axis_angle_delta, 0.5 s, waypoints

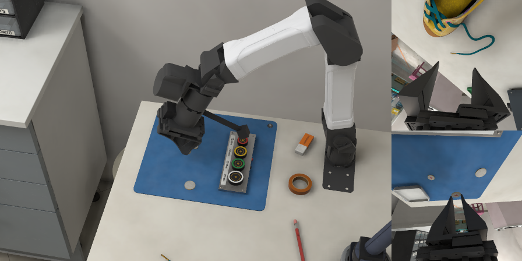R 409 -215 60, 41 10 -90, -23 97 0, 19. L 342 294 108, 35 -1 -94, -59 77 -23, 75. Camera 187 709 1195, 14 -65 -75, -98 -19 -2

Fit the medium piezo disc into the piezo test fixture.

right position: -9.2 -3.5 0.9; rotation: -0.19 0.87 -0.46 5.7; gripper: 1.7
left position: 0.0 0.0 0.0
